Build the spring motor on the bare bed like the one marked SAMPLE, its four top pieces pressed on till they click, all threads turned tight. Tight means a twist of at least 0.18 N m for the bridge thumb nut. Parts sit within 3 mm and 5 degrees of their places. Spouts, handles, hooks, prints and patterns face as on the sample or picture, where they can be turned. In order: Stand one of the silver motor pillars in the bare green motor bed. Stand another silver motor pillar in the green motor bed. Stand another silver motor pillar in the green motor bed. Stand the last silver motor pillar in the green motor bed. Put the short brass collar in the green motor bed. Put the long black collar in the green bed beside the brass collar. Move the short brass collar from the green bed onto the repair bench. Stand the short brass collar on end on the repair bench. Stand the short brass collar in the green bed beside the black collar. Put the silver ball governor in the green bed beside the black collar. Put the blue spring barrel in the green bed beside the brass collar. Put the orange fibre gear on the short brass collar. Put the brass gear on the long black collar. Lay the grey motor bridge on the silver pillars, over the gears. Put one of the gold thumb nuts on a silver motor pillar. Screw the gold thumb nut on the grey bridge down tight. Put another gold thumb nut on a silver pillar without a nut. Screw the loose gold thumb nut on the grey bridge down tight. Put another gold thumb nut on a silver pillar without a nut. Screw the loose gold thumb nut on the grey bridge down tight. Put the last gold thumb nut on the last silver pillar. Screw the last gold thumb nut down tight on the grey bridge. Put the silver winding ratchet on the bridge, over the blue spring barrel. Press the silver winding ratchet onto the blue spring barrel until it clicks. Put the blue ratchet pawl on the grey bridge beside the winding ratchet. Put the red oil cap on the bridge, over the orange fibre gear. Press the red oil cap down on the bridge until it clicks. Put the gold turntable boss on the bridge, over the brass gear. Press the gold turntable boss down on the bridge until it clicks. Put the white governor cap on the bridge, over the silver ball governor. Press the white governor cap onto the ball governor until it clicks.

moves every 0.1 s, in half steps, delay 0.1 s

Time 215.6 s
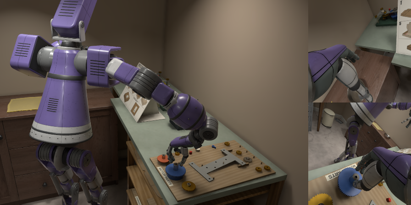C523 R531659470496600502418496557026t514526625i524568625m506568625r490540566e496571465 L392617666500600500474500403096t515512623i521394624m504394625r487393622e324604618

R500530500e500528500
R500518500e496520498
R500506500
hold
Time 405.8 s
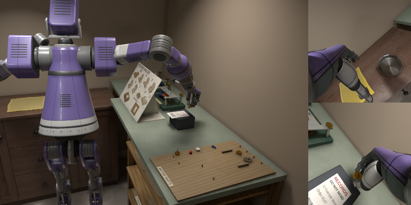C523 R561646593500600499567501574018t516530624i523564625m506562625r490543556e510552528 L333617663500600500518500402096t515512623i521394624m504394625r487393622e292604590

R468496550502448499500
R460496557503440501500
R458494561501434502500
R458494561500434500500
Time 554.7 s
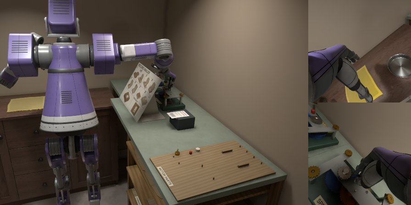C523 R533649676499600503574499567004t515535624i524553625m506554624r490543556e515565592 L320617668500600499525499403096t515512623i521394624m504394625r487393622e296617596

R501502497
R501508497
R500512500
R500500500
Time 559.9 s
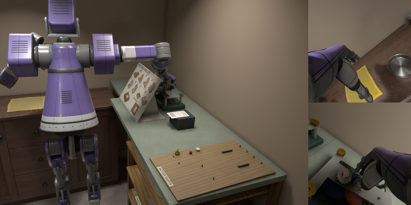C523 R534651676499600503592499538018t514529624i524562626m506563625r490542560e515570597 L320617668500600499525499403096t515512623i521394624m504394625r487393622e296617596

R500476500r500499505
R500454500i499500500
R500444500
R500452500
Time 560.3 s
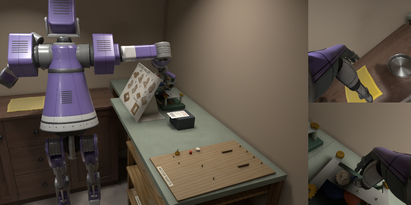C523 R534647676499600504592499538017t515531624i524563626m506563625r490540566e515569595 L320617668500600499525499403096t515512623i521394624m504394625r487393622e296617596

R500470500
hold
hold
hold
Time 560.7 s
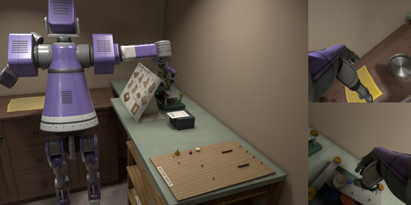C523 R534640676499600503592499538017t515531624i523563626m506563625r490540566e515567594 L320617668500600499525499403096t515512623i521394624m504394625r487393622e296617596

R499516503
R498532504
R499540506
R499538506
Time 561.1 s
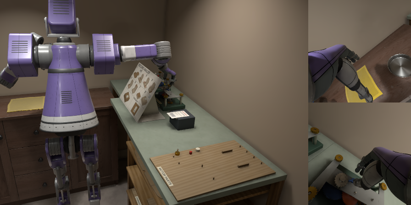C523 R533644677499600503592499538017t515531624i523563626m506563625r490540566e515568595 L320617668500600499525499403096t515512623i521394624m504394625r487393622e296617596

R497534502
R500526500
R501514502
R502506503
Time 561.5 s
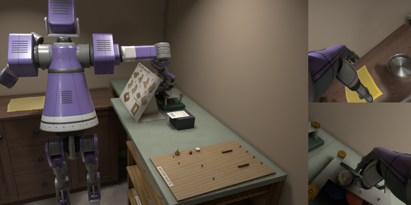C523 R533650677499600503592499538017t515531624i523563626m506563625r490540566e514570597 L320617668500600499525499403096t515512623i521394624m504394625r487393622e296617596

hold
R502500503
hold
hold
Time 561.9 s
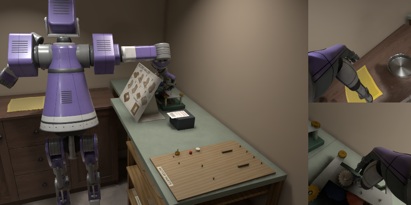C523 R534651678499600503592499538017t515531624i523563626m506563625r490540566e514571598 L320617668500600499525499403096t515512623i521394624m504394625r487393622e296617596

hold
hold
R499498498
R498492497t500499500i500501500m500501500
R498472497
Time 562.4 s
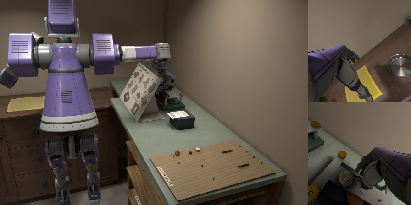C523 R534651678499600503592499538017t515531624i523563626m506563625r490540566e514571598 L320617668500600499525499403096t515512623i521394624m504394625r487393622e296617596

R502454499500496500500
R506454501499482498500
R509464504499464498500
R508480502500448500500
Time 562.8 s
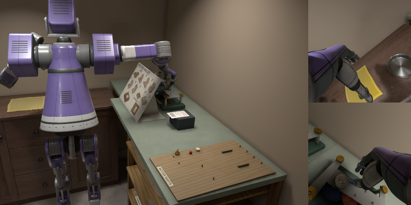C523 R534643678500600503589499546018t515530624i523564626m506564625r490540566e515568595 L320617668500600499525499403096t515512623i521394624m504394625r487393622e296617596

R508490502502440499500
R508494502502438499500
R508496502502436499500e501488478
R508496502502438499500
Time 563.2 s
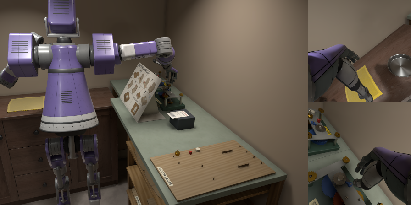C523 R536640678499600503563498578019t515530624i523564626m506564625r490540566e515562590 L320617668500600499525499403096t515512623i521394624m504394625r487393622e296617596

R508496502502444499500
R508496502501446497500
R509496504501448497500
R508498502501444497500
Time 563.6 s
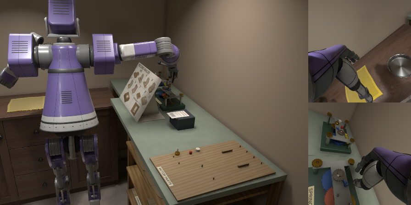C523 R537640679499600504528497596019t515530624i523564626m506564625r490540566e515562588 L320617668500600500525500403096t515512623i521394624m504394625r487393622e296617597

R507498503502440499500
R508496505502436499500
R508496505502436499500
R508496505501440497500
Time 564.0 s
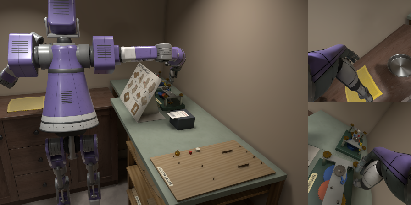C523 R539639680498600504487496599019t515530624i523564626m506564625r490540566e516570590 L321617668500600500525500403096t515512623i521394624m504394625r487393622e296617596

R505496504501446497500
R504496502502458499500
R503500501502474499500
R503500501499486498500
